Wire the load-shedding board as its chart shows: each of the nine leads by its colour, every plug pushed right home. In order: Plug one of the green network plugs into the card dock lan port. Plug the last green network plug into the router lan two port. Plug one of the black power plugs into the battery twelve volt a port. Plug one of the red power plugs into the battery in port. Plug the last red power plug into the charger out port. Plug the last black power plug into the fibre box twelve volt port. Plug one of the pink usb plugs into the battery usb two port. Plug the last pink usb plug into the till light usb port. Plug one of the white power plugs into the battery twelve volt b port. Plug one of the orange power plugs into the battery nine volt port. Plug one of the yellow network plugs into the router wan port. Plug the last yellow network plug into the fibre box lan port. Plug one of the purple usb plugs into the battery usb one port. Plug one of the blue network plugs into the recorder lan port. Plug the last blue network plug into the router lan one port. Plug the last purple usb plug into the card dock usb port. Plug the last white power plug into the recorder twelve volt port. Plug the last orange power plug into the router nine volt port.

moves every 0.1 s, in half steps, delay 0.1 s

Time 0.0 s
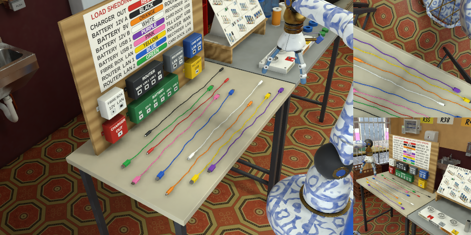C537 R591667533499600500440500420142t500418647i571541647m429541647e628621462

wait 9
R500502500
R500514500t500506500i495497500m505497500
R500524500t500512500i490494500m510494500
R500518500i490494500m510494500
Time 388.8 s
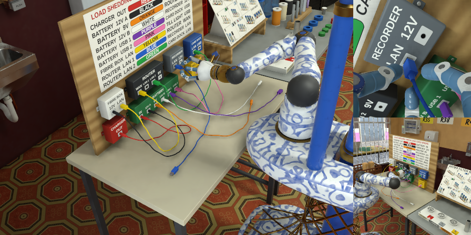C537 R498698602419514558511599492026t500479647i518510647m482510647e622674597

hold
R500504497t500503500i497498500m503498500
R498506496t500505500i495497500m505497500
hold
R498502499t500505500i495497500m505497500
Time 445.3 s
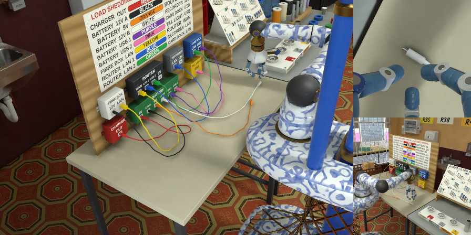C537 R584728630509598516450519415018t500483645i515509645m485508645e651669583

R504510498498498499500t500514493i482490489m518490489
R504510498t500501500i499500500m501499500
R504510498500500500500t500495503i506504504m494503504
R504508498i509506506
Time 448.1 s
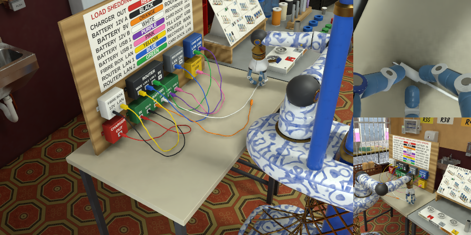C537 R585738629509598516451518415019t500482646i515509647m485509646e652674582

hold
R500498503
R502498504
R504500505
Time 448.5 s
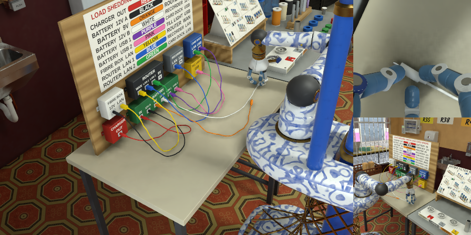C537 R585737629509598516451518415020t500482646i515509647m485509646e652674582

R502504504
R500506503
R502508501
R502508501
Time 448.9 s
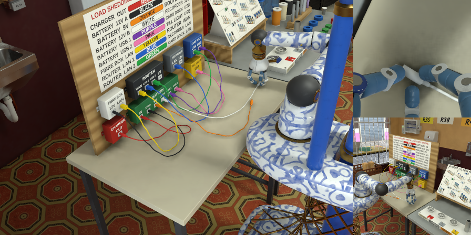C537 R586738630509598516451518415019t500482646i515509647m485509646e652674582

R500508503
R500508503t500499501
R502508504t500498502
hold
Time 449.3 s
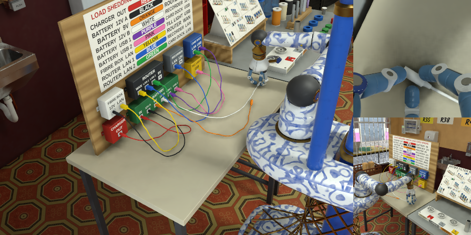C537 R586738631510598516451519415018t500484645i515509647m485509646e652674582

R502508501497500500500t500496503
hold
R500506500t500497502
hold
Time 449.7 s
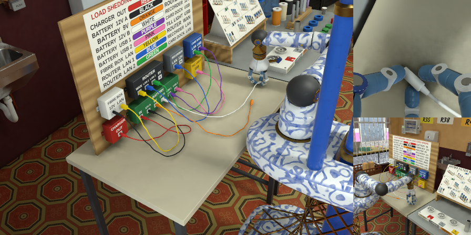C537 R587739631510598516451519415019t500482647i515509647m485509646e652674582

hold
Rt500500501i496497500m504498500
R500506500t500501500
R500506503501500498500i496497500m504498500
R500508500504500498500i499500500m504497500
R498506499508500496500t500502499i496498498m503498498
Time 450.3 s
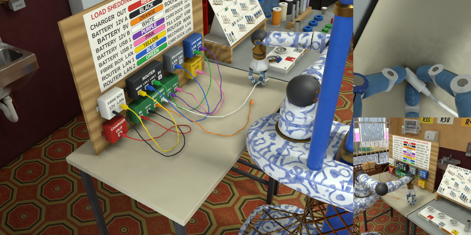C537 R587739631511598517451520415014t500484646i513507647m487507647e652674582

R498504499510500493500t500505498i492496495m507496496
R497504498512500494500
R498500496512500494500i492496496
R500494497t500505498i492496496m508497496
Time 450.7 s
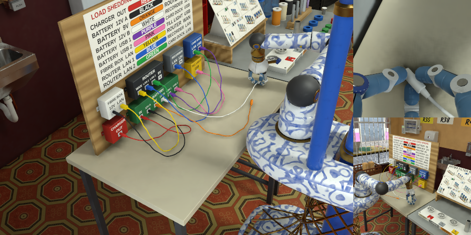C537 R587739631515596525452529417012t500485646i512506646m488506646e652672582

R498488499501500498500t500506498i491496496m509496495
R500480500t500505498i490496495m511496494e500498500
R500476500i489496494m511496494
R500486500
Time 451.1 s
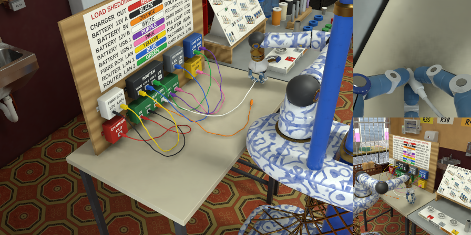C537 R587736631516595527452531418009t500488645i511505646m489505646e652671582

hold
Ri489497495
R500498500
Rm512497495
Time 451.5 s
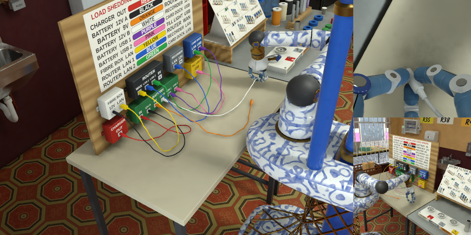C537 R587734631516595527452531418008t500488645i511505646m489505646e651670582

hold
Ri488497494m512497494
hold
Rt500503499
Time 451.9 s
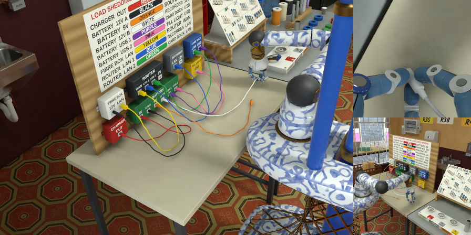C537 R587734631516595527452531418009t500488645i511505646m489506646e651670582

hold
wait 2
Rt500502499
Ri487498494
Rm512498494
